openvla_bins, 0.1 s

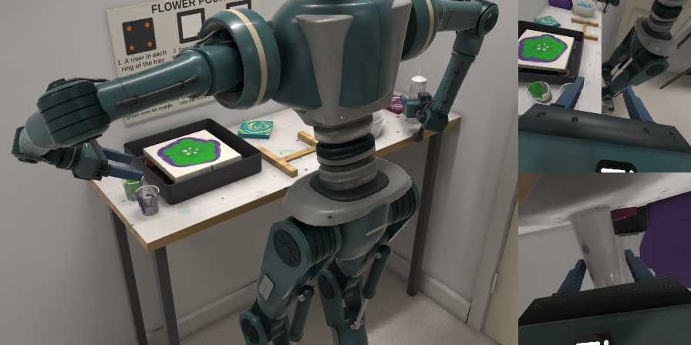R 499 -237 1726, 0 -43 90, -100 3 1, 70. L -275 -12 1159, 78 20 59, 46 45 -77, 72. Base. Camera 758, -3 -86 -51

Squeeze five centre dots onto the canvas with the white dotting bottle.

128 132 111 128 128 128 163 128 128 128 128 128 128 166 128 128 128
